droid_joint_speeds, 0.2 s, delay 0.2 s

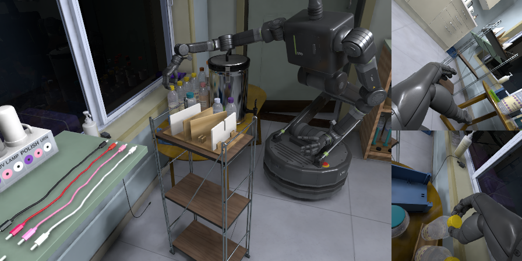R joints 74 58 -47 61 77 -57 -13, 661 -508 672, 0 0 -100, 99 12 0, 23, tips 16 28 124, 24 65 125, 7 67 125, -10 40 63, -21 40 57. L joints -17 9 -30 63 27 70 68, 223 113 419, 76 -65 0, -65 -76 -1, 96, tips 15 10 123, 21 -104 125, 3 -103 125, -13 -104 122, -28 -101 104. Torso joints 97. Base. Camera 1344 900 1278, -44 -74 -51, -84 54 -6

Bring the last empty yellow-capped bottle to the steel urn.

[0.23, 0.00, 0.02, 0.15, -0.10, -0.27, 0.12, 0.92, -0.004, -0.015, 0.010, 0.002, 0.010, 0.005, 0.003, 0.007, 0.006, 0.000, 0.000, -0.008, -0.001, 0.001, -0.007, 0.00, 0.00, 0.00, 0.00, 0.00, 0.00, 0.00, 0.00, 0.000, 0.000, 0.000, 0.000, 0.000, 0.000, 0.000, 0.000, 0.000, 0.000, 0.000, 0.000, 0.000, 0.000, 0.000, 0.000, 0.000, 0.000, 0.00]
